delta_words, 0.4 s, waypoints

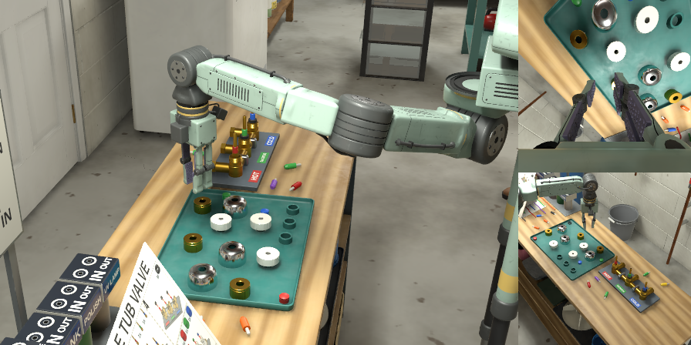R -124 732 1335, 0 100 0, 72 0 -69, 31. Camera 869, 1 47 88, 100 -1 0

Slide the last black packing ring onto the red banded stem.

R left 39 down 33 near 137 ccw 28
